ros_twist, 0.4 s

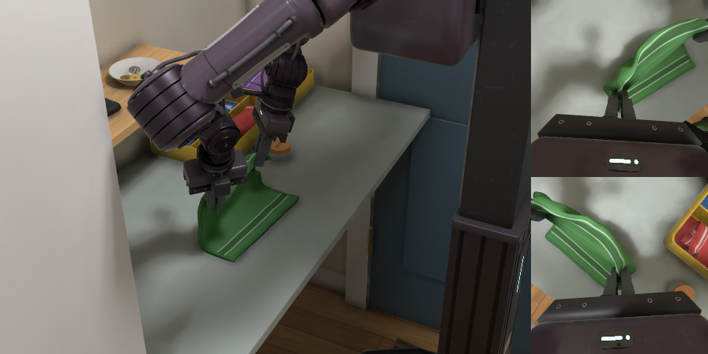R 395 -53 100, 23 21 -95, 67 -74 0, 6. L 393 126 100, 22 -21 -95, -67 -74 0, 5. Base. Camera -323 1167 995, 42 -72 -55, -88 -48 -3

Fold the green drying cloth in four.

right_twist: {linear: {x: -0.042, y: 0.001, z: -0.025}, angular: {x: -0.04, y: 0.05, z: -0.04}}
right_gripper: {position: 0.006}
left_twist: {linear: {x: -0.035, y: 0.000, z: -0.027}, angular: {x: 0.05, y: 0.03, z: -0.06}}
left_gripper: {position: 0.005}
cmd_vel: {linear: {x: 0.000, y: 0.000}, angular: {z: 0.000}}
